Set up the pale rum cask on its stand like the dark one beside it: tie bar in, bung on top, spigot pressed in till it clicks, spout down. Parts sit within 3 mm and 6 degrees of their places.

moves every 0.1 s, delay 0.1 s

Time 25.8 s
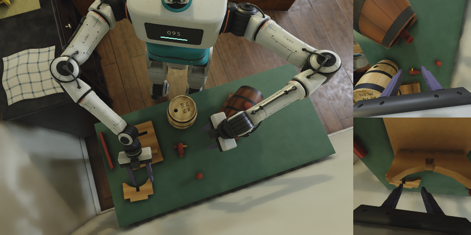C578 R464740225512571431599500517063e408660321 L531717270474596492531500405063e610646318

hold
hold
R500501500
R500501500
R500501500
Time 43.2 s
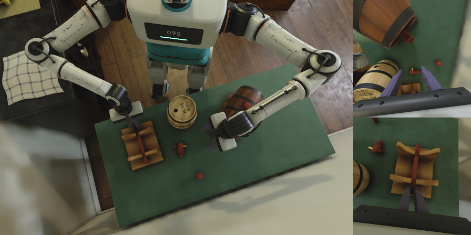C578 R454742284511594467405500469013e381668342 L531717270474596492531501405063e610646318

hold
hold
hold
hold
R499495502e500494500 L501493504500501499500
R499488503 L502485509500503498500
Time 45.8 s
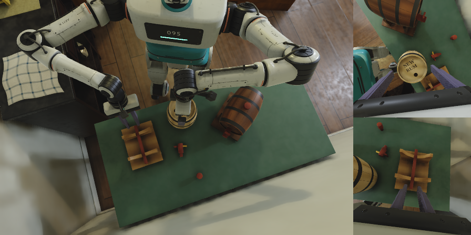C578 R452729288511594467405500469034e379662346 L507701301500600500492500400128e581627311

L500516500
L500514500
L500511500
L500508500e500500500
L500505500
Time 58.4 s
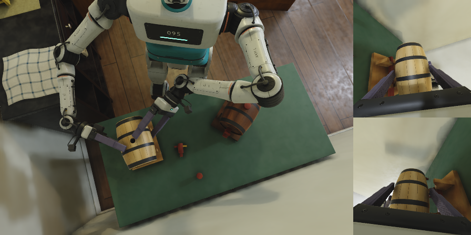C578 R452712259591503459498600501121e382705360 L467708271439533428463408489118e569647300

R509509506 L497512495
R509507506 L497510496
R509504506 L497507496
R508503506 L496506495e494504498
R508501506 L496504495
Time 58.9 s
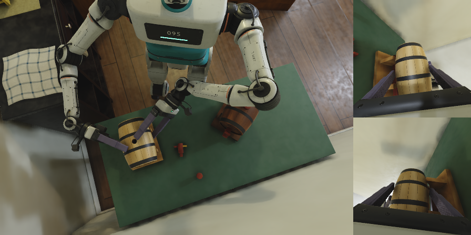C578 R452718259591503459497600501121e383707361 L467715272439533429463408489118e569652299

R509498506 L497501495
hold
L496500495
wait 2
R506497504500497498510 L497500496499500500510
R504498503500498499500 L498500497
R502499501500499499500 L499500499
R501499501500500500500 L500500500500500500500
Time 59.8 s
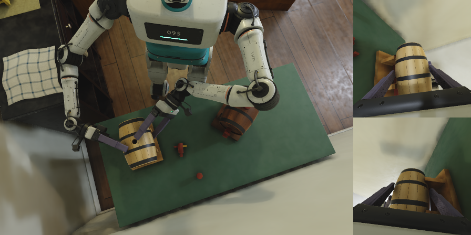C578 R452720259591503459497600501121e384707361 L467716271439533428463408489118e568653298

R500500500
hold
hold
hold
hold
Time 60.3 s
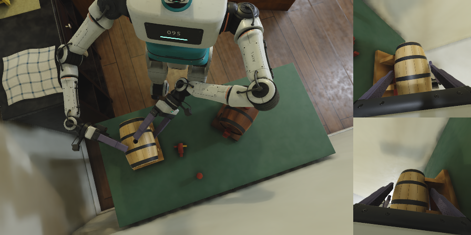C578 R452719259591503459497600501128e384707361 L467716271439533428463408489128e568653298

R500500500
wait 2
R495500499500499499500 L505498504499498500500
R488500498500496499500 L510495508499497499500
R479500496499493499500 L516492514499495499500
R472500497499492499500 L523490516498493499500
R469494505499493499500 L528495506500493494500e506487503
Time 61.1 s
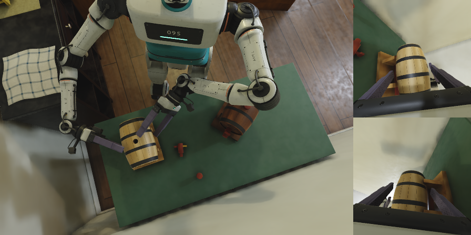C578 R447719258593502464498600501128e386706356 L471714275442533425463408488128e568652299

R471488513500494499500 L532501491503494487500e511475508
R477486517 L536507476506495481500e520466512
R484487516 L538510465509497477460e522462516
R492492510 L540509461511498476460e518461519
L540507461512498476460e514470517
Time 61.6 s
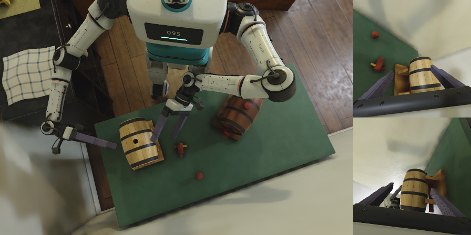C578 R433714264596500472500600500128e383702356 L489715268461551424441422478128e576639303

L540508462512499477500e513489509
L539512463513500477500e510503501
L539518465514501477460e503514494
L537522467515502478462e494517491
L536528469515503478500e484518488
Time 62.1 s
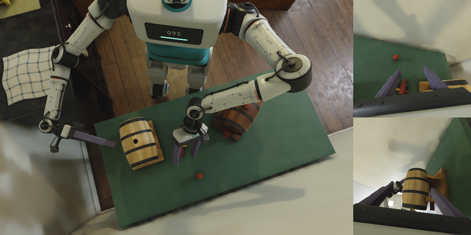C578 R433713265596500472500600500128e382702357 L511721247490579439415461463069e582634307

L532530473515503480500e479523486
L524525481512502485500e485526488
L516517488508502490500
L509508494503501495500
L502502498
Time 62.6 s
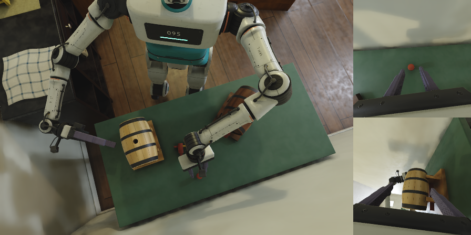C578 R433713265596500472500600500128e382702357 L526735234515591460407499462050e574646301

hold
L500500500500500500500
hold
hold
L501506497
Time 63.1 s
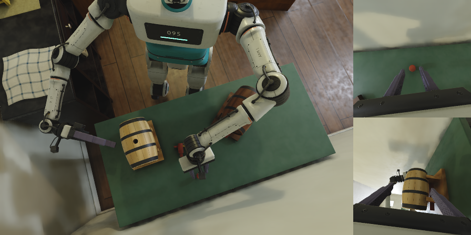C578 R433713265596500472500600500128e382702357 L526735234516591461407500462050e573646300

L502512494500500499500
L502516493
L502516492
L503514493
L503512495
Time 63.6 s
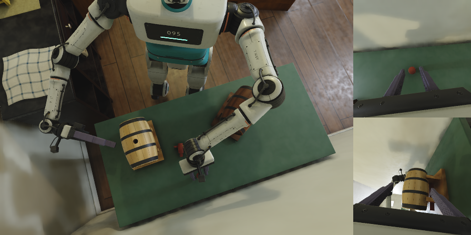C578 R433713265596500472500600500128e382702357 L527741231517591461407501462050e571651299

L502509497
L500506498
L500502498
hold
hold
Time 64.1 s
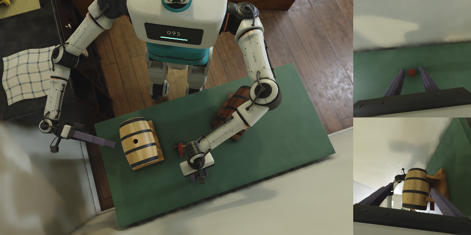C578 R433713265596500472500600500128e382702357 L528745229517590461407501463050e571654299

L500500501500500500465
hold
hold
hold
hold
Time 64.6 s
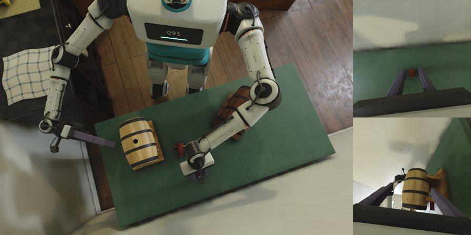C578 R433713265596500472500600500128e382702357 L528745229517590461407501463031e571654299

hold
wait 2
L500493500
L499484500
L492475504500504500500
L484469508501508500500e501481504
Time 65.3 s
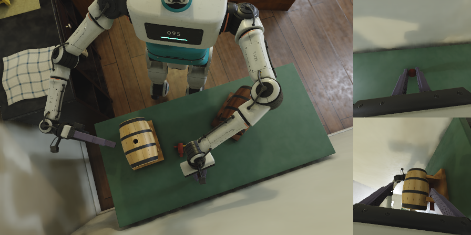C578 R433713265596500472500600500128e382702357 L528743229517590461407501463026e571652299

L475466513503513500500e498479505
L467467517504516500500
L464467519503518500500
L464466519502518500500
L464465519502518501500
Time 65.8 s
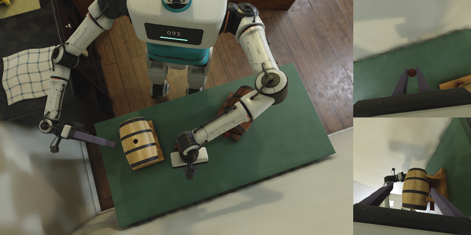C578 R433713265596500472500600500128e382702357 L516727236508592461401502483026e571643301

L464466518502518501500e493484505
L464467519501518501500
L463468519500518500500
L462470520500518500500
L460472521500518501500
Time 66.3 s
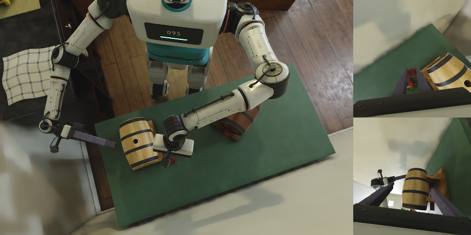C578 R433713265596500472500600500128e382702357 L494706247493593463402501521026e566635304

L459476522499518501500e484491504
L457481522498518501500e481493504
L455489523498518502500e479496503
L456497523498517502500
L465501519498514501500
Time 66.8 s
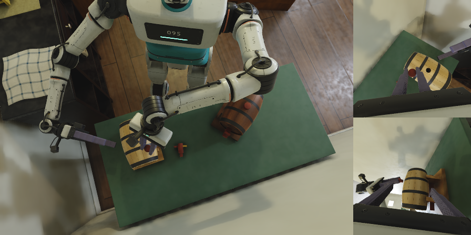C578 R433713265596500472500600500128e382702357 L473695258481592465413501550026e556631305

L475503513499510501500
L487501507499505501500
hold
L500500500
hold
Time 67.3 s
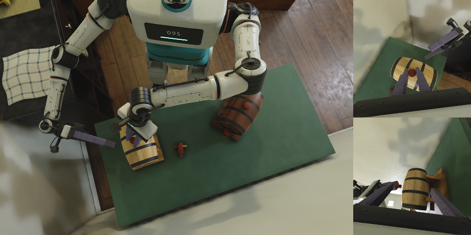C578 R433713265596500472500600500128e382702357 L459695266473591467424501565026e550633305

hold
L500502500501500500500
L501503500
L500504500
L500504500
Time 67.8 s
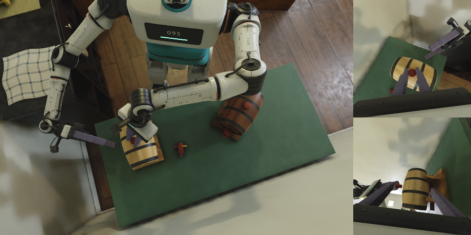C578 R433713265596500472500600500128e382702357 L459696265473591468424501565026e551633305

L500505500
L500505500
L500506500
L500506500
L500506500
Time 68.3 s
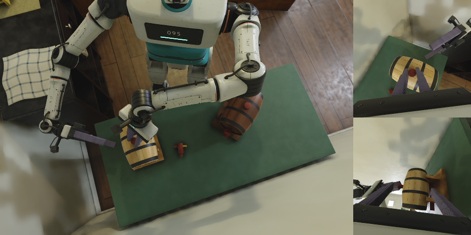C578 R433713265596500472500600500128e382702357 L459699266473591468424501565026e551634305

L501505500
L501505500
L500504500
hold
hold
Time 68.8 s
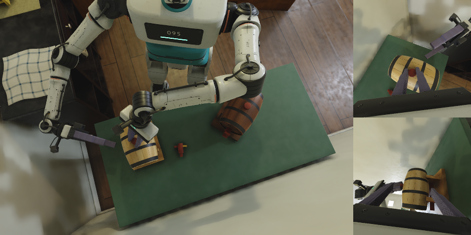C578 R433713265596500472500600500128e382702357 L460701266473591468424501565026e551636304

hold
hold
L500501500500500500524
L500500500
hold
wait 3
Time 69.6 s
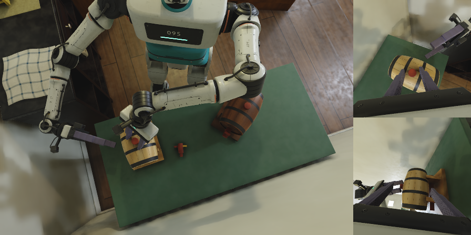C578 R433713265596500472500600500128e382702357 L460701266473591468424501565050e551636304

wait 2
R496499505500501502500 L501494501
R492498511501503504500 L503487503e504492503
R485496520502505507500 L505478506500500501500e507487505
R480494527503506510500 L508473508500499501500e510485506
R477493531503507512500 L519482506500495500500e516487505
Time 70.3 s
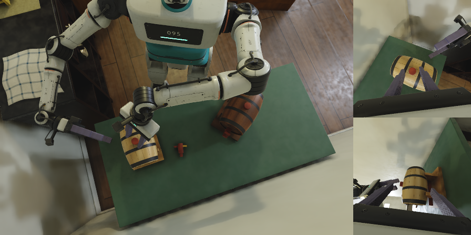C578 R428712271594508467492600502128e377699365 L461694267472591468424500565050e553632305

R478494530503506512500 L531496504500491499521e523490504
R484496523503504509500 L543509502500487499500e530493503
R490497514502503505500 L549517500500483499532e533495503
R496498506 L547526499500482500500e529499503
R499500502 L542534500500483500500e522503501
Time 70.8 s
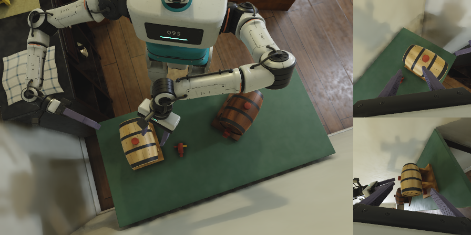C578 R419710283588525459476597509128e367684384 L481696269481590462411501546079e566627307

L535540500499483499500e512506498
L529545499498482499500e503509495
L524549499498482500500e496513493
L521550500497483501500e492515492
L519549500497483501500
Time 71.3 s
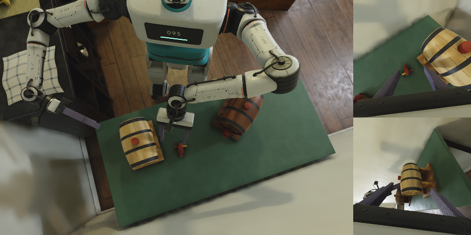C578 R419710283588525459477597509128e367684385 L498720268494589455401501515082e572631306

L516546500497484501500
L512537500497488500500
L508524500498492500500
L504511500
hold
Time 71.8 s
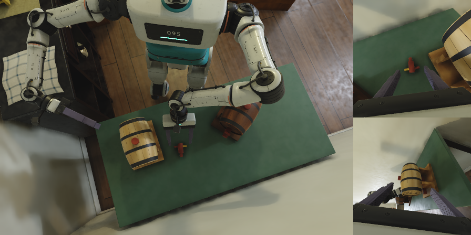C578 R419710283588525459476597509128e367684385 L505739268504587450400500493082e567641301

L500500500500500500500
hold
L500501499
L500506497500499500500
L500511494
L500514492
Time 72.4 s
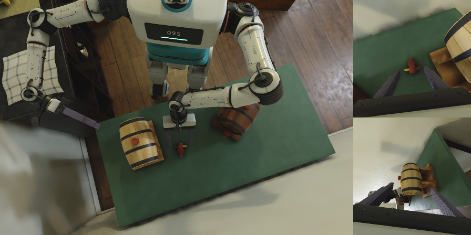C578 R419710283588525459476597509128e367684385 L505741268504587450400500492082e566643301

L501515491
L502514492
L501511493
L500507496
L500505497
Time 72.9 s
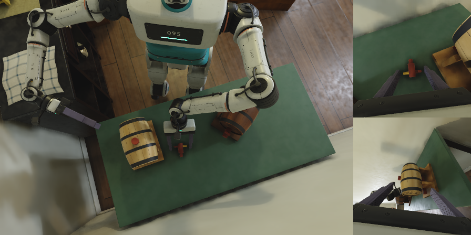C578 R419710283588525459476597509128e367684385 L506748263505587450400500491082e565648299

hold
hold
L500500500500500500467
hold
hold
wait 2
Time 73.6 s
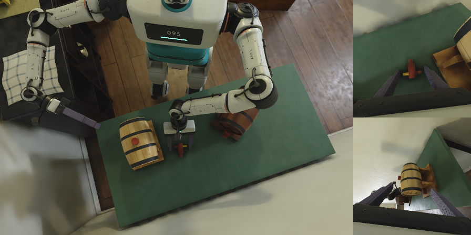C578 R419710283588525459477597509128e367684385 L506749263504587450400500491081e565649299

hold
hold
hold
L500496500
L500491500e500491502
L500484500
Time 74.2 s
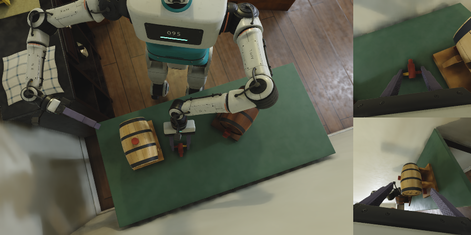C578 R419710283588525459477597509128e367684385 L506748263504587450400500491061e565649299

L500479501
L500476500
L500477500
L500486500
hold
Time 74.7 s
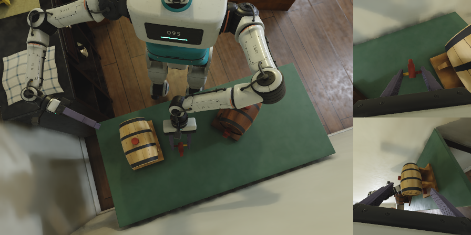C578 R419710283588525459477597509128e367684385 L506737263504587450400500491061e567641301

hold
hold
B498500500
B490500500
B475500500
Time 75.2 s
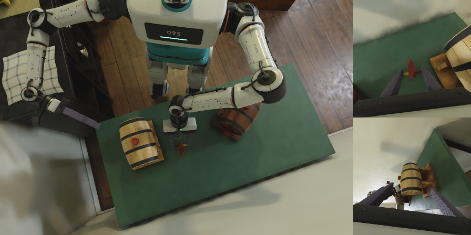C578 R419710283588525459477597509128e367684385 L506737263505587451400500491061e568641302

L500498502 B461500499
R500498503 B452500499
B452500500
B461500500
B476500500
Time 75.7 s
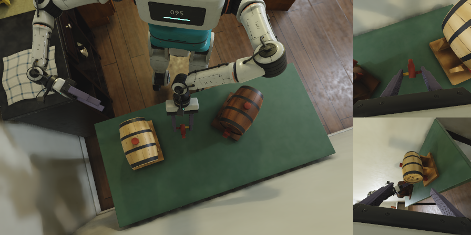C578 R422709306588525459477597508128e369684405 L509737286504587450400500491061e570641322

hold
hold
hold
hold
hold
